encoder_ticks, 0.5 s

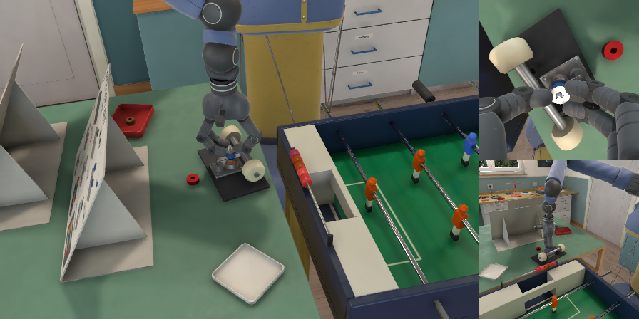R joints 112 33 -121 106 -67 12 -98, 753 -172 821, 1 1 -100, -19 -98 -1, 13, tips 0 -20 158, 15 16 160, -15 16 160. Torso joints 566. Base. Camera 1699 -81 1576, -77 -6 -64, -2 100 -6
3317,2422,676,3257,1285,2180,936,13,0,-20,158,15,16,160,-15,16,160,566,0,0,2048

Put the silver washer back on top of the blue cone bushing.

3321,2425,679,3259,1281,2185,941,31,0,-29,158,15,27,160,-15,27,160,566,0,0,2048
